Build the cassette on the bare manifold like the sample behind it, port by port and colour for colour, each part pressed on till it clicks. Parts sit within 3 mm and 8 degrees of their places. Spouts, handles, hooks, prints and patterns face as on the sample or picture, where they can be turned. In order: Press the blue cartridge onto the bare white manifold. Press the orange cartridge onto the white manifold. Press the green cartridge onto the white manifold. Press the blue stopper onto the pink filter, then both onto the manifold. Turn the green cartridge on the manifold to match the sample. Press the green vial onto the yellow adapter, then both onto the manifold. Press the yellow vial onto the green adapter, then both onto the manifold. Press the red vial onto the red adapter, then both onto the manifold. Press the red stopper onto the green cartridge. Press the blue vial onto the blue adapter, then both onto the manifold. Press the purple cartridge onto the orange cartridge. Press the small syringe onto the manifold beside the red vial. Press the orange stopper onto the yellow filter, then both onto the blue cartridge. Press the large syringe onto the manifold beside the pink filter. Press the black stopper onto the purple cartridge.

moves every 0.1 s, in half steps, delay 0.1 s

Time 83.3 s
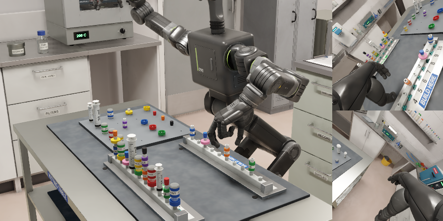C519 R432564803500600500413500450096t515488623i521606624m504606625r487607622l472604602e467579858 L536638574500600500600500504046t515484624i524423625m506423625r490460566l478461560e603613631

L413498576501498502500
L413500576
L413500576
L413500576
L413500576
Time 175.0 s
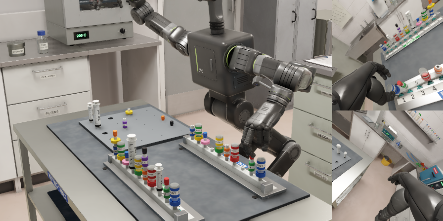C519 R432564803500600500413500450096t515488623i521606624m504606625r487607622l472604602e467579857 L557634553501600496581502559040t514481624i524426625m506426625r490459564l478460558e611606634

L430492583502508499500r500500502
L426496587502508499500r500500502l501500501
L425498590503508501500
L423500591503508501500
L424500588503508501500
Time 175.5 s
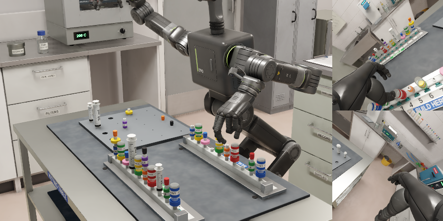C519 R432564803500600500413500450096t515488623i521606624m504606625r487607622l472604602e467579857 L538634575501600496585501553040t515481624i524426625m506426625r490459566l479461559e615609636

L424500588500508500500
L426502587500508500500
L426504587503508501500
Re502500499 L426504587503508501500e475484490
L424504588503508501500
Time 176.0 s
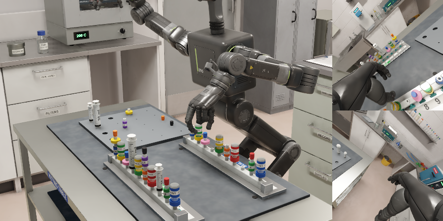C519 R432564803500600500413500450096t515488623i521606624m504606625r487607622l472604602e467579857 L519635597501600497588501547040t515481624i524426625m506426625r490459566l479461559e611607634

L424502588500508500500
L423508591502510499500
L426508587503508501500
L427508587503508501500
L426508587501508502500
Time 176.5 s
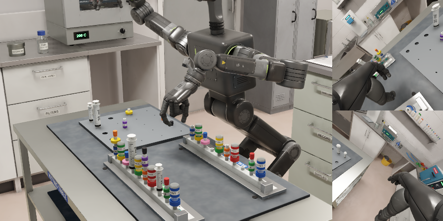C519 R432564804500600500413500450096t515488623i521606624m504606625r487607622l472604602e467579857 L500637620500600498591500541040t515481624i524426625m506426625r490459566l479461559e599602631

L425508586500508500500e432472490
L427510587502508499500e425468494
L427508587503508501500
L427512587501508502500
L427512587501508502500
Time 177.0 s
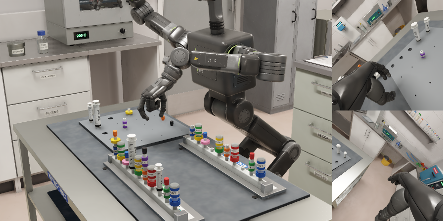C519 R432564804500600500413500450096t515488623i521606624m504606625r487607622l472604602e467579858 L480639642500600499594500534040t515481624i524426625m506426625r490459566l479461559e580595629

L429514586500508500500e409480511
L428514584500508500500e409480515
L430516583501508502500e407486521
L437518575503508501500
L447518563503506501500
